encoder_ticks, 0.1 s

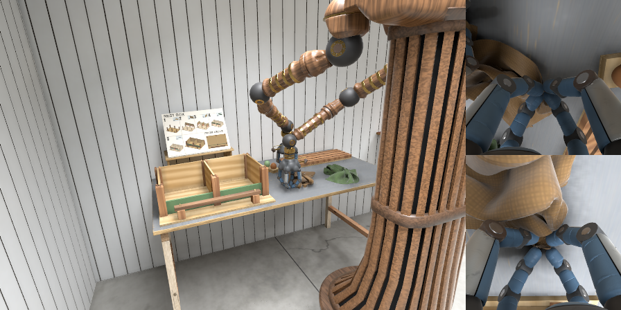R joints -12 62 -112 62 71 -59 -48, 520 226 16, 0 0 -100, -69 72 0, 22, tips 0 -23 173, 19 0 172, 0 19 172, -18 0 172. L joints 30 72 -121 78 76 -57 -68, 679 151 70, 0 0 -100, 59 80 0, 7, tips 0 13 173, 9 -3 172, 0 -13 172, -11 2 172. Torso joints 532. Base. Camera -762 952 683, 92 -27 -30, -30 -95 -7
1906,2748,776,2758,2859,1375,1501,22,0,-23,173,19,0,172,0,19,172,-18,0,172,2386,2865,667,2940,2910,1402,1270,7,0,13,173,9,-3,172,0,-13,172,-11,2,172,532,0,0,2048

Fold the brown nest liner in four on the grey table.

1906,2746,776,2755,2859,1377,1499,33,0,-28,176,26,0,176,0,26,176,-24,0,175,2386,2865,667,2939,2911,1402,1269,0,0,-6,160,-17,0,151,0,16,150,17,0,150,532,0,0,2048
